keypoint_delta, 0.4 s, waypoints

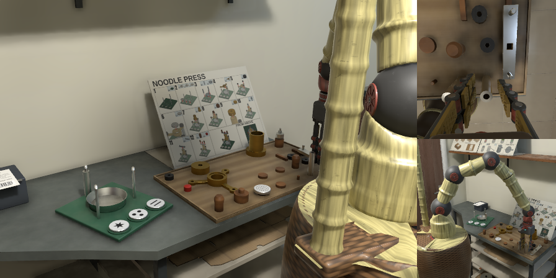R 364 514 1216, 0 100 0, 80 0 60, 40. Base. Camera 1372, 0 35 94, 100 -1 0

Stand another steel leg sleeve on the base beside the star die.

R501500501530500523467500475 B501500500
